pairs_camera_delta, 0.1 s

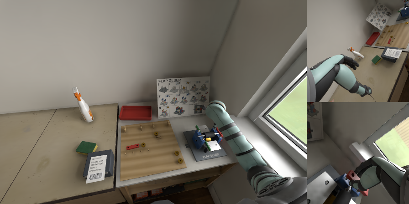R 382 150 684, -1 76 65, 97 -14 18, 15, tips 13 24 104, 18 51 105, 4 51 105. L -479 155 218, -4 75 66, -14 65 -75, 64, tips 13 -1 104, 17 -78 106, 3 -77 105. Base. Head -22 36. Camera 1398, 4 -75 -66

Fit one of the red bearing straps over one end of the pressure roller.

R: position x=+0 y=+4 z=+3 rotation rx=+0.0 ry=-0.1 rz=+0.0 grip=-15 thumb thumb_x=+1 thumb_y=+16 thumb_z=-5 index index_x=-1 index_y=-9 index_z=-3 middle middle_x=+0 middle_y=-7 middle_z=-3 | L: thumb thumb_x=+0 thumb_y=+0 thumb_z=+0 middle middle_x=+0 middle_y=+0 middle_z=+0 | base forward=+0 left=+0 turn_left=+0.0 | head pan=+0.2 tilt=+0.1
